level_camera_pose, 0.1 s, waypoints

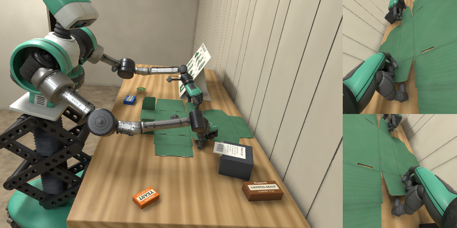R 194 584 933, 18 97 15, 42 -22 88, 30, tips 16 16 107, 16 78 108, 6 43 74, -10 40 66, -22 39 60. L 175 584 1277, 22 97 -10, -39 18 90, 30, tips 16 -16 107, 16 -78 108, 6 -44 74, -10 -40 66, -21 -39 60. Base. Camera 589, 4 44 90, 100 -9 0
R549646483518597515542478588030t500500500i500500500m500500500r500500500l500500500 L544646569522597490461518590030t500500500i500500500m500500500r500500500l500500500 B500500500

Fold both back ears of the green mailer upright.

R548646486515598509543485589029i500501500 L543647567517599496475508596030t501500500i500501500l501500499 B500500499
